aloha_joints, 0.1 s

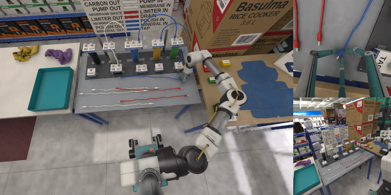R joints 98 56 -99 66 -87 81 -149, 646 -415 772, 0 0 -100, 93 -36 0, 25, tips 0 -19 200, 17 10 199, -17 10 199. Torso joints 240. Base. Camera 158 -18 1736, 35 -5 -93, -16 -99 0
[1.705, 0.984, -1.728, 1.159, -1.512, 1.416, -2.600, 0.15, 0.000, -0.019, 0.200, 0.017, 0.010, 0.199, -0.017, 0.010, 0.199, 0.240, 0.000, 0.000, 0.000]

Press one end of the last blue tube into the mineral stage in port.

[1.703, 0.984, -1.728, 1.158, -1.513, 1.414, -2.601, 0.11, 0.000, -0.014, 0.200, 0.013, 0.008, 0.199, -0.013, 0.008, 0.199, 0.240, 0.000, 0.000, 0.000]
